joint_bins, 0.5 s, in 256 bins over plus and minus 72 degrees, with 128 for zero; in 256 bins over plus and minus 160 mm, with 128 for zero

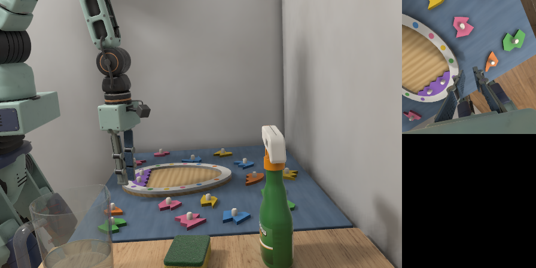R joints 26 35 5 134 -14 12 13, 342 -118 71, 0 1 -100, -36 -93 -1, 25. Torso joints 386. Base. Camera 542 -1088 373, -1 98 -21, 100 -1 -6

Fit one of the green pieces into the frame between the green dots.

163 135 133 110 126 139 118 46 128 128 128 128
